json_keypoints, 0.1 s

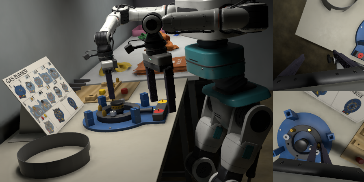R 495 -122 82, 0 0 -100, -17 -99 0, 16. L 449 410 177, 0 0 -100, 5 -100 0, 128. Base. Camera 867 1586 587, -26 -92 -28, -94 31 -14
{"right": {"points": [494.8, -122.1, 202.2, 498.3, -103.9, 82.2, 492.1, -139.6, 82.1]}, "left": {"points": [449.2, 409.9, 297.3, 453.1, 335.7, 177.5, 445.3, 483.5, 177.1]}, "base": [0.0, 0.0, 0.000]}

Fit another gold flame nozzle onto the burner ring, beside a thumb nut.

{"right": {"points": [494.9, -123.1, 197.2, 497.1, -112.8, 77.2, 493.6, -132.7, 77.1]}, "left": {"points": [449.1, 409.9, 297.3, 453.1, 335.7, 177.6, 445.2, 483.5, 177.1]}, "base": [0.0, -0.1, 0.000]}
